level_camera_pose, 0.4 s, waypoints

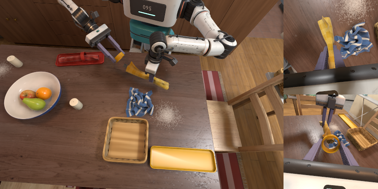R -118 554 485, 68 50 -53, -57 -9 -82, 59. L 68 627 398, 0 100 1, -36 1 -93, 18. Base. Camera 754, 2 90 43, 100 -2 0
R471638371568550447443491418059 L517657349500600501464501407018 B500500500

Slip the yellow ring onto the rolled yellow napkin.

R475639368549559436431481430054 L517657345500600500464500407012
